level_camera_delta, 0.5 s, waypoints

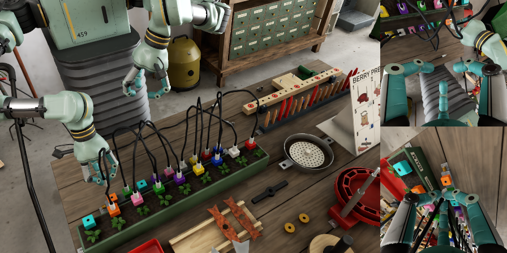R -255 678 475, 17 95 -25, 36 17 92, 7, tips 0 -13 144, 8 5 143, -11 6 143. L -139 467 609, -36 92 -13, -59 -33 -74, 41, tips 0 29 133, 24 -14 132, -25 -15 133. Base. Camera 802, 0 70 72, 100 0 0

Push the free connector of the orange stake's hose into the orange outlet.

R511529488500500500513t500523484i473485476m527479476 L514502545496547485501t500500500i500500500m499499500 B500500500
